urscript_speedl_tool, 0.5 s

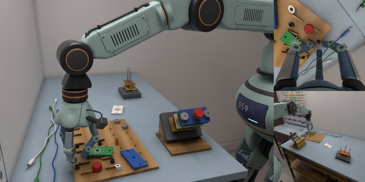R -154 349 534, -5 100 -3, -92 -6 -40, 20, tips 0 -19 147, 15 9 146, -16 9 146. Base. Camera 405, 0 32 95, 100 0 0

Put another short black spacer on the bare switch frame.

speedl(in_tool([-0.003, 0.000, 0.058, 0.00, 0.00, 0.00]), a=5)
rq_move(218)
set_thumb([0.000, 0.000, 0.000])
set_index([0.000, 0.000, 0.000])
set_middle([0.000, 0.000, 0.000])
set_base([0.000, 0.000, 0.000])
